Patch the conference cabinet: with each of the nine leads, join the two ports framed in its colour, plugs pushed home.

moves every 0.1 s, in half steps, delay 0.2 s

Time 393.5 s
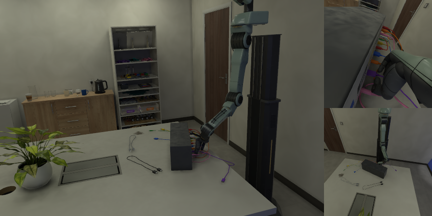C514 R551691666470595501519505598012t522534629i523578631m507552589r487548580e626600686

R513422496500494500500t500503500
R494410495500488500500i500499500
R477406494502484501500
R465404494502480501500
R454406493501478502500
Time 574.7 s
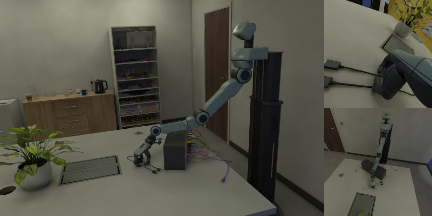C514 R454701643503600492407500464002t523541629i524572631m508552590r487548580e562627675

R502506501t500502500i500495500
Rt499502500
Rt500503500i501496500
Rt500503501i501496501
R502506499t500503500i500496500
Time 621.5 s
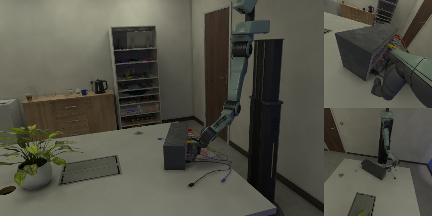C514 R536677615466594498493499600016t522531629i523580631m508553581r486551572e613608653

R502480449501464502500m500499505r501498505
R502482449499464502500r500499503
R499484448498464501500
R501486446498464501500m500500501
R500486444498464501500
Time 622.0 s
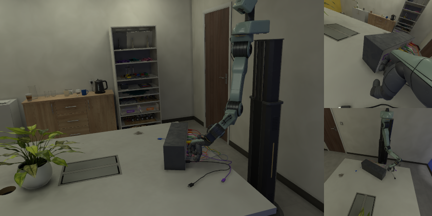C514 R536671599468594486459499591019t522530629i523583630m508553589r487549579e616609653

R500490444498468501500
R500492444497472503500
R501494456499480502500
R500496471498488501500
R500500485
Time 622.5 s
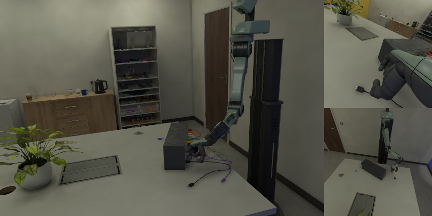C514 R537668583473593477434500575019t522530629i523583630m508552590r487549579e617609651

hold
hold
hold
R501504502
R500514500e500516500
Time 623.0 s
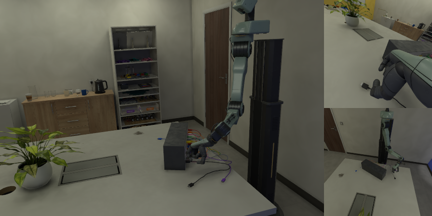C514 R537668581474593475431500573019t522530629i523583630m508552590r487549579e617608651

R500530500e500534500
R500544500e500542500
R500552500e500540500
R500546500e500540500
R500538500e500540500
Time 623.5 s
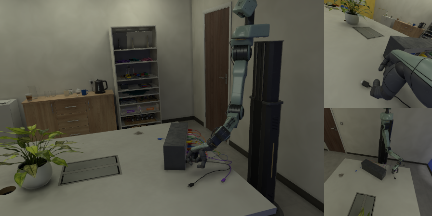C514 R537679581474593475431500573019t522530629i523583630m508552590r487549579e617617651

R500540500e500540500
R500540500e500540500
R500536500e500540500
R500526500e501540502
Re501526502
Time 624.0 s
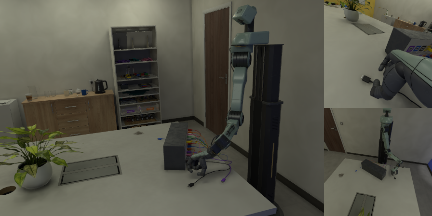C514 R537688581474593475431500573019t522530629i523583630m508552590r487549579e617628651

hold
hold
hold
R500502500
R498502501t500499500
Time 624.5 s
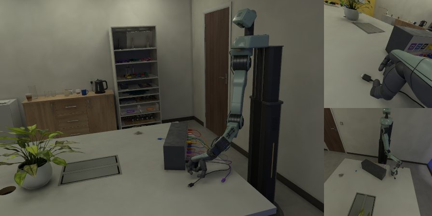C514 R537690581474593475431500573019t522530629i523583630m508552590r487549579e617631651

R494506495500496500500
R488510489500492500500
R483514484500484500500
R478518482500478500500
R478528483500478500500
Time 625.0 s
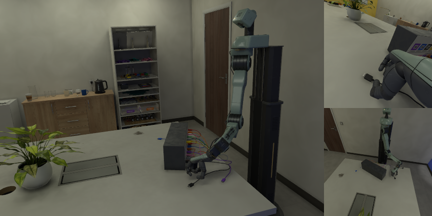C514 R534692578476593473427500568020t522529629i523583630m508552590r487549579e616631650

R483534484500480500500
R489536491
R495530497
R500516500
hold
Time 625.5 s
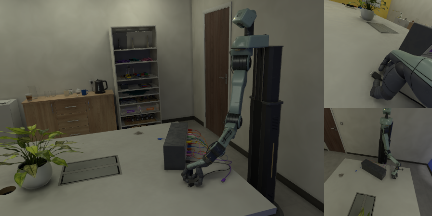C514 R530700575480593471418500558020t522529629i523583630m508552590r487549579e613630649

hold
R500500500
R500502500
hold
hold
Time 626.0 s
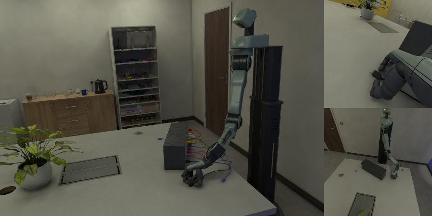C514 R531701575479593471418500558020t522529629i523583630m508552590r487549579e614630649

hold
R500502500t500501500i500499500
Rt500505500i501495500
hold
Ri501495500
Rt500502500i500495500
Ri500495500
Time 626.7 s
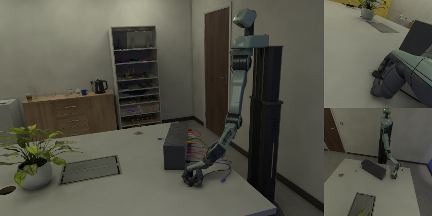C514 R531701575479593471418500558013t522533629i524578630m508552590r487549579e613630649

Rt500502500i501495500
Rt500503500i501495500
R500502500t500499500i500499500
Rt500502499i500498499m500500499
Rt500504498i500496497m500499496r500500497
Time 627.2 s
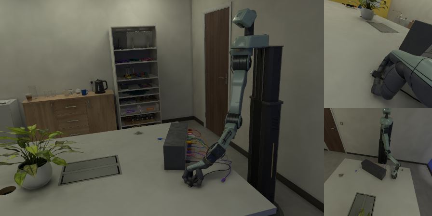C514 R531701575479593471418500558008t523535629i524573631m508552590r487549579e613630649

R500502500t500507498i501494497
Ri501494497m500500496r500500496
Rt500506498i501493497m500500496r500500497
Ri501493497m500500496r500500497
R500502500t501504499i501495498m500500496r500500497
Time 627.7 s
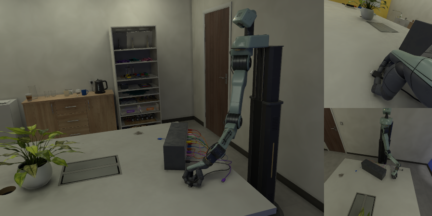C514 R531702575479593471418500558006t522537628i524572630m508552584r487549575e613629649

Rt501502500i501497499m500500496r500501497
Ri501496499r500501497
Rt501503499i501495498m500501497r500501497
Rt501504499i501494498r500501497
R500496500t501505498i501493497m500501498e501494502
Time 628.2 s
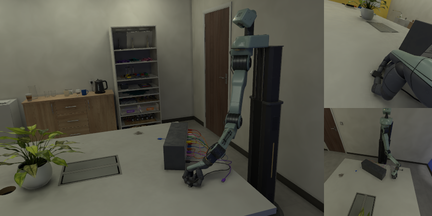C514 R531702575479593471418500558006t523537628i524572630m508553578r487550570e613630649

R498486501t501506498m500501498r500501498e501482502
R498470501t500504499i500495498r500501499e500470500
R500458500t500502500i500497499e501462502
R502450499m500500501r500500501e503462503
R500454500i501496498m500500502r500500502e501462504
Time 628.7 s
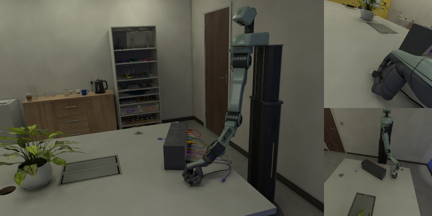C514 R531694575479593471418500558007t522537629i524572631m508554576r487551567e614624649

R500460500e501462502
R500462500e501462502
R500464500e500462500
R500462500e500462500
R500462500e500462500
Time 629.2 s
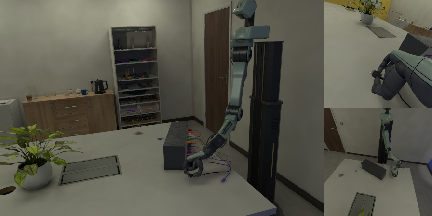C514 R531684575479593471418500558008t522536629i524572631m508554578r487551569e614613649

R500464500e501462502
R500464500e501462502
R500464500e501462502
R500462500e501462502
R500462500e501462502
